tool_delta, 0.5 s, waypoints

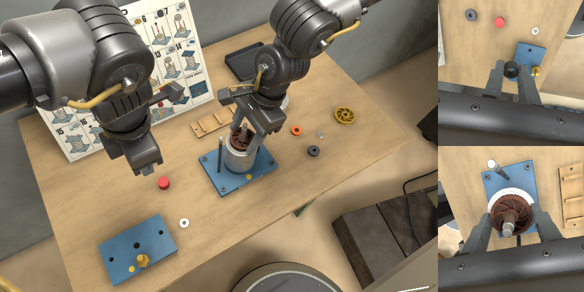R 72 605 365, -23 97 -13, -50 0 87, 58. L -120 515 254, 0 100 0, 50 0 -87, 21. Camera 739, 2 87 49, 100 -3 0

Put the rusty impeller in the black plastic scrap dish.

R504500487500500500488 L500500500500500500489
